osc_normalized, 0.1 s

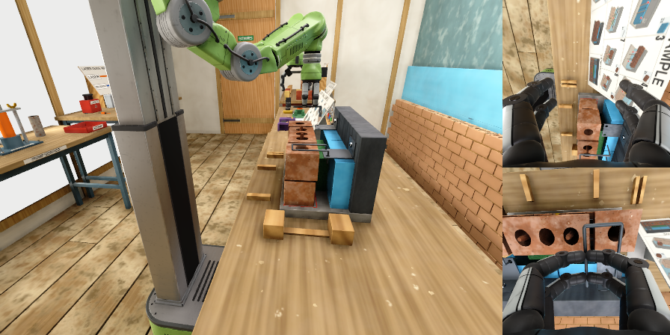R 422 143 1008, 1 -2 -100, 2 100 -2, 0, tips 18 -8 130, 18 7 131, -18 7 131, -18 -8 130. L 371 442 1050, 0 0 -100, 100 3 0, 98, tips 18 57 146, 18 -57 146, -18 -56 147, -18 57 146. Base. Camera 366 -772 1167, -16 90 -40, 99 16 -3

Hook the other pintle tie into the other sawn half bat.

[0.004, 0.066, -0.062, 0.019, -0.007, 0.011, 1.00, 0.000, 0.000, 0.000, 0.000, 0.000, 0.000, 0.000, 0.000, 0.000, 0.000, 0.000, 0.000, 0.000, 0.000, 0.000, 0.000, 0.000, 0.000, -0.56, 0.000, 0.000, 0.000, 0.000, 0.000, 0.000, 0.000, 0.000, 0.000, 0.000, 0.000, 0.000, 0.000, 0.000, 0.000]
